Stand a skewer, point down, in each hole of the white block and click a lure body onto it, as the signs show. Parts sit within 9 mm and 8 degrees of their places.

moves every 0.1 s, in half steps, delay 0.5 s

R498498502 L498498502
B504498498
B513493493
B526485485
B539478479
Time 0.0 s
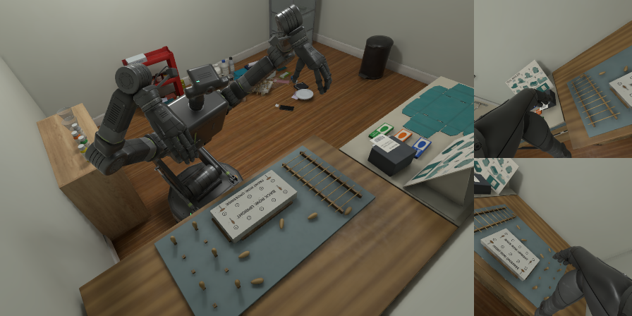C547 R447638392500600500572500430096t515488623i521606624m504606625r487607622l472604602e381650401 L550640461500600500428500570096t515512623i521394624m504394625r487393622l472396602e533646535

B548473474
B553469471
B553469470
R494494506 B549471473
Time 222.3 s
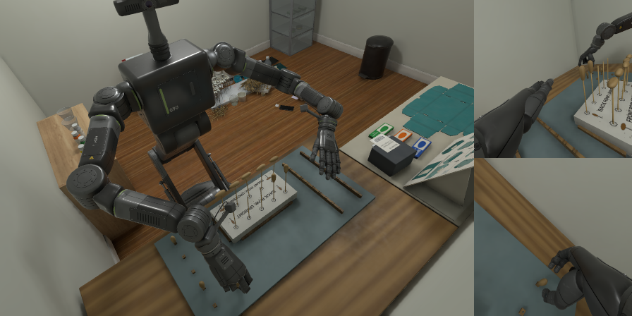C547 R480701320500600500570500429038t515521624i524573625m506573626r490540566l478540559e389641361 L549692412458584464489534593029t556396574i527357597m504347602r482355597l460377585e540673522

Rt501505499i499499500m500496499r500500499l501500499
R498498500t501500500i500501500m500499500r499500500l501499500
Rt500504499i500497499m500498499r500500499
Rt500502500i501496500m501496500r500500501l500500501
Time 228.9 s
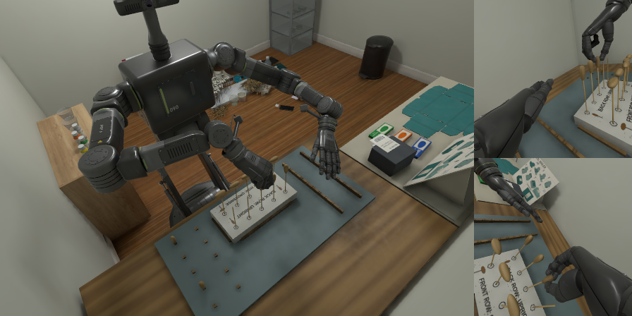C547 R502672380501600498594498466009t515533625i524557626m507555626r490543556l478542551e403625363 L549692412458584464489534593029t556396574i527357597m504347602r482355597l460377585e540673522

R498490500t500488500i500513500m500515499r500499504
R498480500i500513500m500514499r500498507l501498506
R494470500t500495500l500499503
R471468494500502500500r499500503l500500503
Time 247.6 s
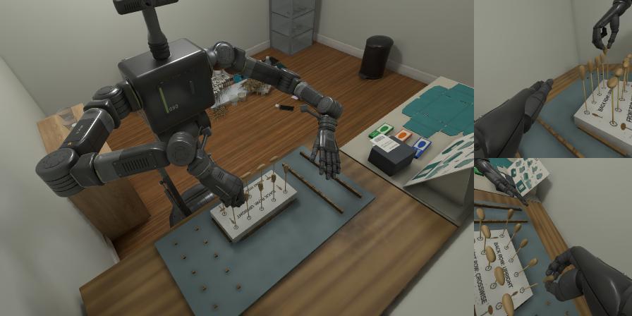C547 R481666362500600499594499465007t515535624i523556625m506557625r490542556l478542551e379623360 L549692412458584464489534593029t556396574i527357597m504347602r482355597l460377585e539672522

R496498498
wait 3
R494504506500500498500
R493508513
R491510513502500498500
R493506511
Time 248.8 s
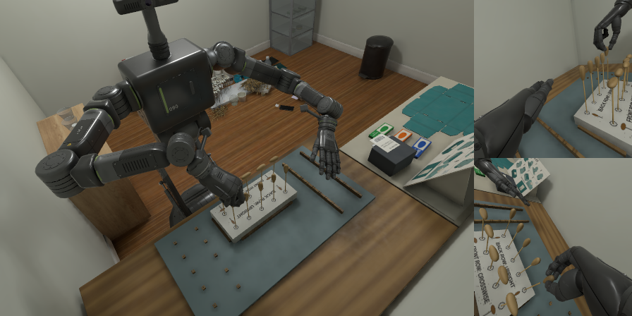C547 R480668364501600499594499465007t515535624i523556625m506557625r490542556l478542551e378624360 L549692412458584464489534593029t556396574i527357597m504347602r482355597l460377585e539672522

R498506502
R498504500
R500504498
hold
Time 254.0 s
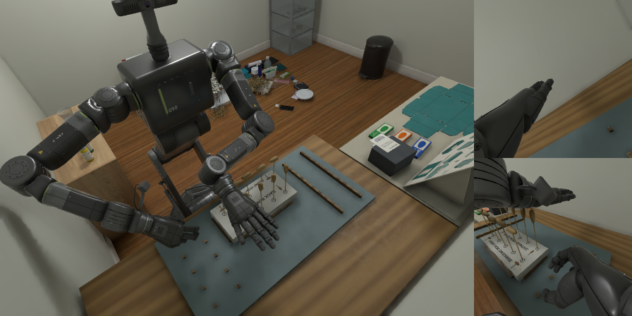C547 R442696359531582548584500445041t515519625i524574626m507575626r490540566l479539559e335639375 L492684340529586458448551568029t556396574i527357597m504347602r482355597l460377585e504670446

L508532499490498495500e504506506
hold
hold
L510532497489498493500
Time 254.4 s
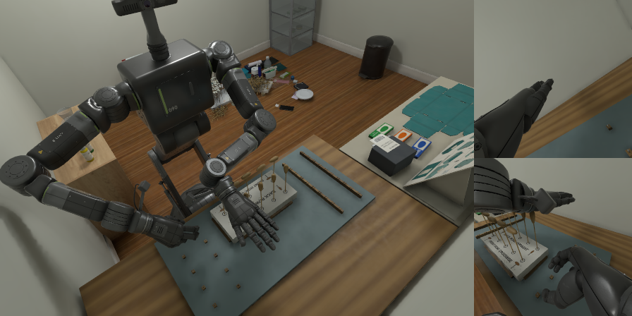C547 R442696359531582548584500445041t515519625i524574626m507575626r490540566l479539559e335639375 L492685340529586457448552568029t556396574i527357597m504347602r482355597l460377585e506668445

hold
L508530499
hold
L506518502487498493500e504508506
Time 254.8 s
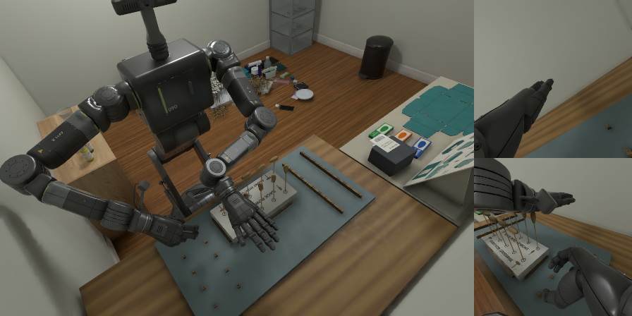C547 R442695360531582548584500445041t515519625i524574626m507575626r490540566l479539559e335639375 L492685340529586458447551568029t556396574i527357597m504347602r482355597l460377585e507666445

L502506502492500497500e512488499
L504496500494500496500
L502488502e512480497
L500480504494500496500e510478495
L500476506e510476495
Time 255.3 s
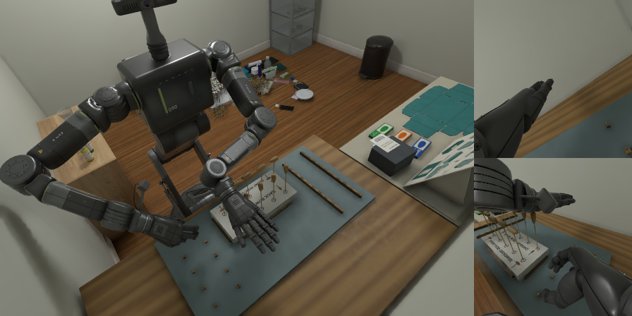C547 R442695360531582548584500445041t515519625i524574626m507575626r490540566l479539559e335639375 L492685340528587459447550569029t556396574i527357597m504347602r482355597l460377585e507666444

L515482517500500498500e518486505
L536494529502500498500e533494518
L553500536504500498500
L555502538504500498500
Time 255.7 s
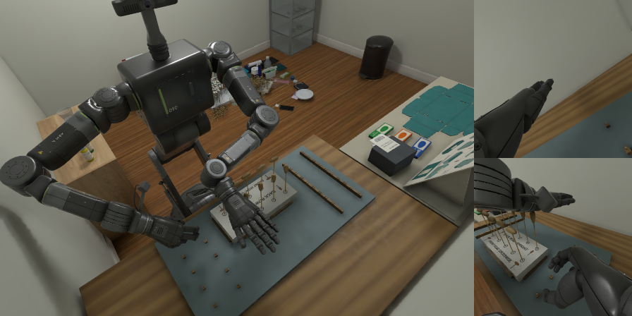C547 R442696359531582548584500445041t515519625i524574626m507575626r490540566l479539559e335639375 L492685340529586459448550569029t556396574i527357597m504347602r482355597l460377585e510661444

L536506527
L515512513
L500512504
L500510502
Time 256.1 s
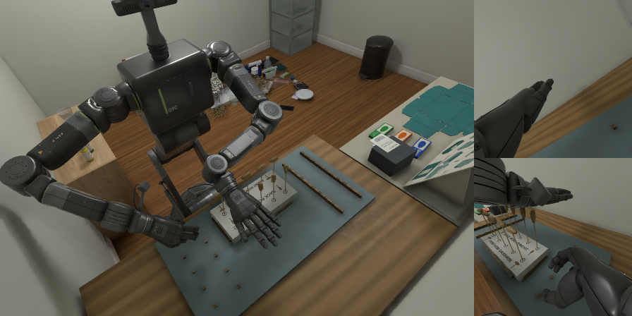C547 R442696359531582548584500445041t515519625i524574626m507575626r490540566l479539559e335639375 L497682343530586459448551569029t556396574i527357597m504347602r482355597l460377585e516659447

L502508502498500498500
L504512504
L506522504494498496500
L508532501492498495500
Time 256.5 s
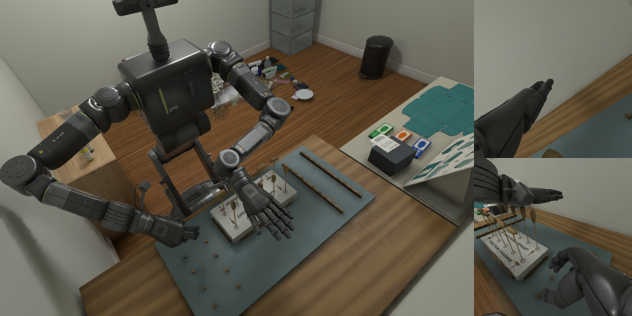C547 R442696359531582548584500445041t515519625i524574626m507575626r490540566l479539559e335639375 L503684347531586460449550570029t556396574i527357597m504347602r482355597l460377585e519661451

L508534501492498495500
L508532501
hold
hold
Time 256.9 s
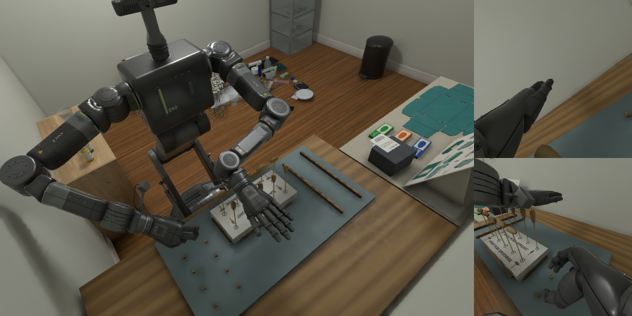C547 R442696359531582548584500445041t515519625i524574626m507575626r490540566l479539559e335639375 L503685347531586460449551570029t556396574i527357597m504347602r482355597l460377585e519662451

hold
L508526499485498491500
L508526501
L506520502489500493500
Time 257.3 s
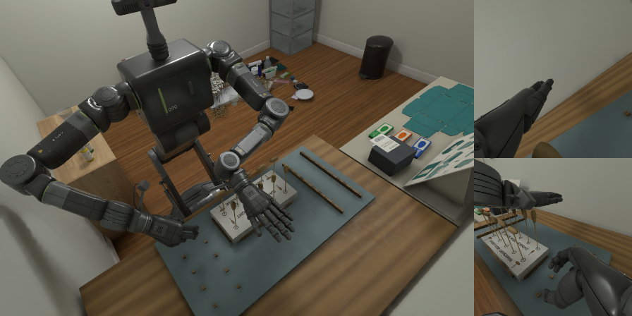C547 R442695360531582548584500445041t515519625i524574626m507575626r490540566l479539559e335639375 L503686347531587461448550570029t556396574i527357597m504347602r482355597l460377585e519662451

L504508504494500494500
L504500502494500496500e504498502
L506496498494500496500
L506494496
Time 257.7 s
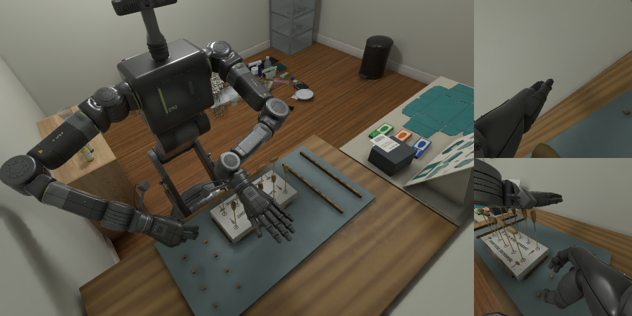C547 R442695360531582548584500445041t515519625i524574626m507575626r490540566l479539559e335639375 L503686347531587461448550570029t556396574i527357597m504347602r482355597l460377585e519662451

L504494498
L502496500
L502498500
L500500504
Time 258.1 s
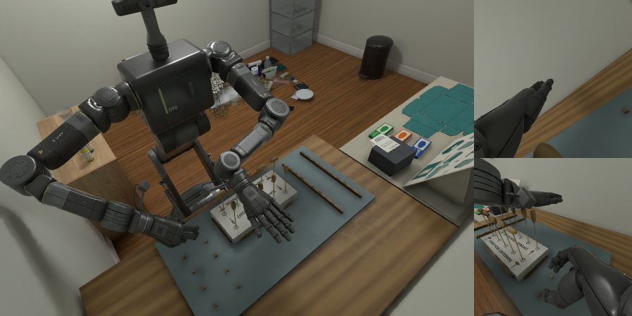C547 R442696359531582548584500445041t515519625i524574626m507575626r490540566l479539559e335639375 L503686347530588462448548571029t556396574i527357597m504347602r482355597l460377585e519661450

L495502510
L491502515
L491502517
L493498515
